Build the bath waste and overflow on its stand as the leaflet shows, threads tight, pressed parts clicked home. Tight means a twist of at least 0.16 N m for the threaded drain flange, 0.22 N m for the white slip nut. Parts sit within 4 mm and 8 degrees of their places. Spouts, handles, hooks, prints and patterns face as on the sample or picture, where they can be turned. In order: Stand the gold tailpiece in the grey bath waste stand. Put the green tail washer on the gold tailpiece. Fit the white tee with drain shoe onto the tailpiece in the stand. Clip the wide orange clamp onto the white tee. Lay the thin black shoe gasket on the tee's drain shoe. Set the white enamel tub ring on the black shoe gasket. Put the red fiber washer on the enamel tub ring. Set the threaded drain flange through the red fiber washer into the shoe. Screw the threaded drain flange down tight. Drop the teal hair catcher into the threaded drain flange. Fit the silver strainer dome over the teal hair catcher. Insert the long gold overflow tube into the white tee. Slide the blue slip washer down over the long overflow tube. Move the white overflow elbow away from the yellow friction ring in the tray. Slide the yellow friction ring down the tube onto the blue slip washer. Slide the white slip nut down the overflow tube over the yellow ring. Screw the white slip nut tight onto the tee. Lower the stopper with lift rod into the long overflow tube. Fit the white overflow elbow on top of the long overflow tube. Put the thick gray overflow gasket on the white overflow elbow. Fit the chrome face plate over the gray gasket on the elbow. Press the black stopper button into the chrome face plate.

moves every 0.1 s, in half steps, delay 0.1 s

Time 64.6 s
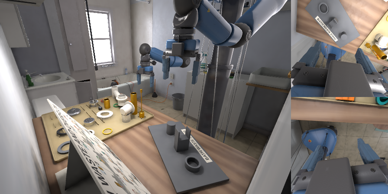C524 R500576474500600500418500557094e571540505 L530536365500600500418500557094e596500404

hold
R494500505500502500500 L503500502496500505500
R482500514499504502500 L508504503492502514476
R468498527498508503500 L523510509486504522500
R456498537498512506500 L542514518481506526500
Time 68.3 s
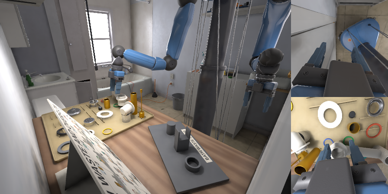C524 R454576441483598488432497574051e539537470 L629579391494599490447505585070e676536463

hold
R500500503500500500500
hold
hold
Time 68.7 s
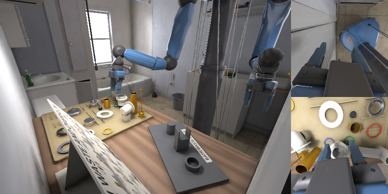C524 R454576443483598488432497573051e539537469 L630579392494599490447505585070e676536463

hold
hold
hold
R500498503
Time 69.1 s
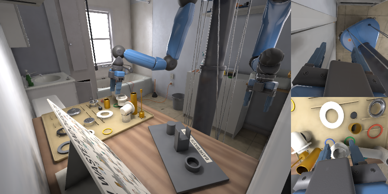C524 R454576442483598488432497573051e539537469 L630579391494599490447505585070e676536463

hold
R494502502
R486506505500502500500
R471508512498506501500
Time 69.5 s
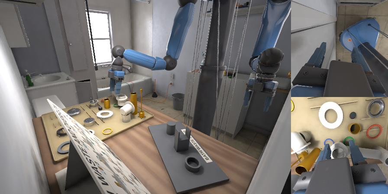C524 R453576442483598488432497574051e538537469 L630579392494599490447505585070e676536463

R453510518495510504500
R447516523492514503500
R447526523494514502500
R460530517495512504500
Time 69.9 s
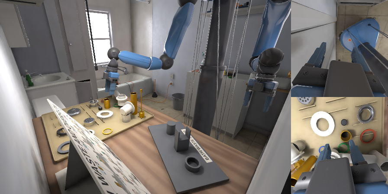C524 R443580446481597486439499579051e533536469 L630579392494599490447505585070e676536463

R479528509
R492518503498504501500
R498506501
hold
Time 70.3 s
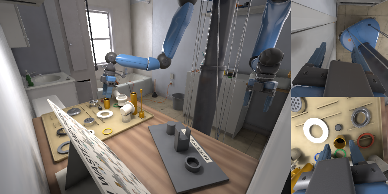C524 R438585448479597485443500582051e530535470 L630579392494599490447505585070e676536463

hold
R499510498
R498522497500498500500
R498526497
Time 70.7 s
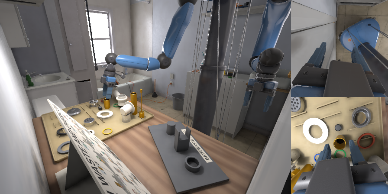C524 R438587448479597485443500582051e530535470 L630579392494599490447505585070e676536463

R500526500
R500526500
R501524502
R500518500
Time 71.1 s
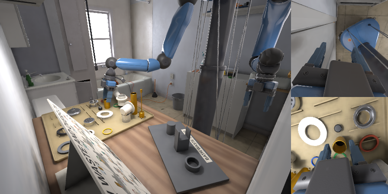C524 R438593448479597485442500582051e529535470 L630579392494599490447505585070e676536463

R500514500500500500460
R500506500501500502460
R500500500500500500460
hold
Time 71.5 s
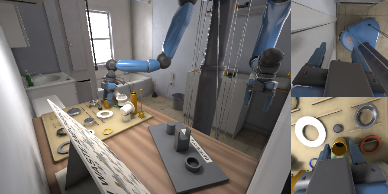C524 R438595448478596485442500582050e529535470 L630579392494599490447505585070e676536463

R501500502500500500460
R501500502500500500490
R500498500500500500490
R500488500500500500490
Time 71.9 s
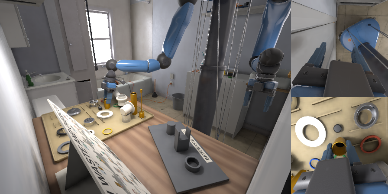C524 R438595448479596485442500582036e529535470 L630579392494599490447505585070e676536463

R502472499
R504452492
R508436481
R521428459
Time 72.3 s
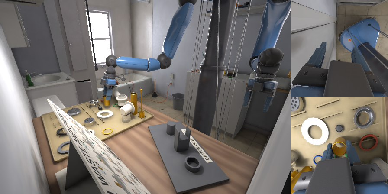C524 R439587447478596485442500582036e530535470 L629579392494599490447505585070e676536463

R537426437
R551434421
R558446414
R562458413502502499500
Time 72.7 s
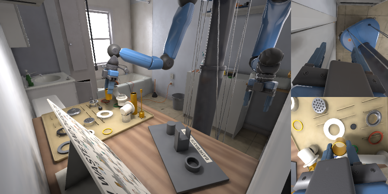C524 R448572432478596485442500582036e533535467 L630579392494599490447505585070e676536463

R565466410
R570474410
R570478410
R570484410
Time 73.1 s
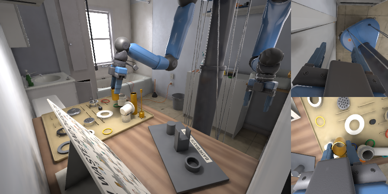C524 R462565412478597486443499582036e538536462 L630579392494599490447505585070e676536463

R572488410497500500500
R574492412497502500500
R574494412
R574498412
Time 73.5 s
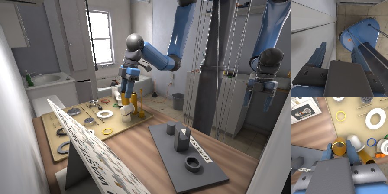C524 R479562392478596486444499583036e541536456 L630579392494599490447505585070e676536463

R574502412
R574504412
R574508412500502500500
R575512413
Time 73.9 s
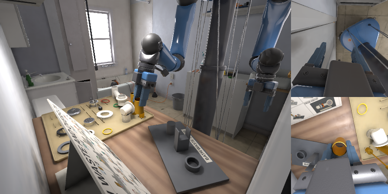C524 R495563372478597486444499583036e544534448 L630579392494599490447505585070e676536463

R576514415
R577520416499500498500
R576524418
R575530420
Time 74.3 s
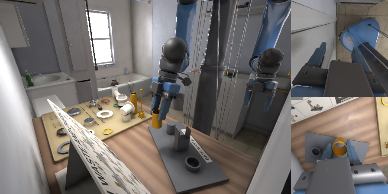C524 R512568353478597487445499584036e547530437 L630579392494599490447505585070e676536463

R575538423
R569544432
R560548444
R544542462
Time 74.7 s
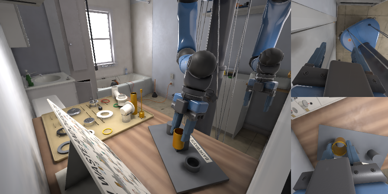C524 R529577337478597487445499584036e552524425 L630579392494599490447505585070e676536463

R527530479
R510516493
R502504499
hold
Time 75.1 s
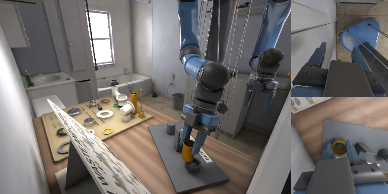C524 R534582332478597486445500584036e554521420 L630579392494599490447505585070e676536463

hold
R512504503500502500500
R525508503
R525514503
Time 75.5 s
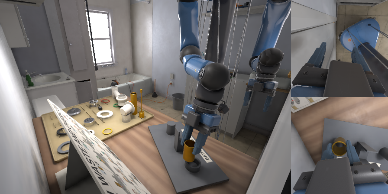C524 R536583333478597486446500584036e555521420 L630579392494599490447505585070e676536463

R520518503
R512518503
R504516502
R498516501
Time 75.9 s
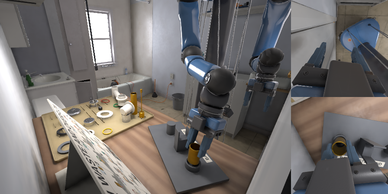C524 R539587333478597486446500584036e557522421 L630579392494599490447505585070e676536463

R499516498
R500518500
R498520501
R498516501
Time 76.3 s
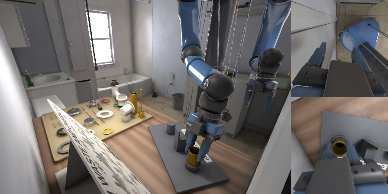C524 R539591333478597486446500584036e556521420 L630579392494599490447505585070e676536463

R498512501
hold
hold
R498502501502500499510
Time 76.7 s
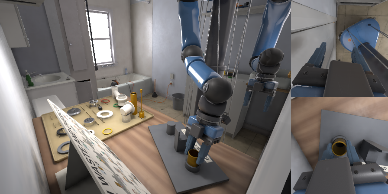C524 R539593333478597486446500584036e556521420 L630579392494599490447505585070e676536463

hold
hold
hold
R500496500
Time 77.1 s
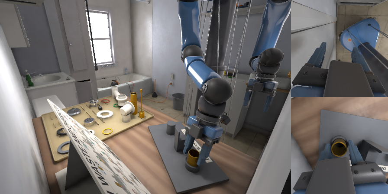C524 R539594333479597487446500584046e556521419 L630579392494599490447505585070e676536463

R502480499
R500466500
R486456501500502500500
R464454505502504499500
